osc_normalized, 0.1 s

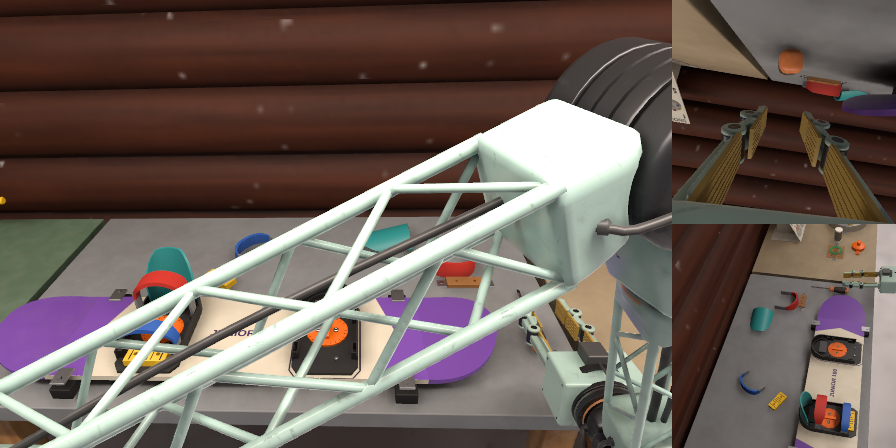R 609 -720 101, 99 -2 -13, 1 100 -2, 54. Camera -93 -367 717, 86 5 -51, 4 -100 -3

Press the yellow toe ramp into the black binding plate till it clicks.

[0.053, 0.150, 0.051, -0.117, 0.040, 0.128, 0.37]
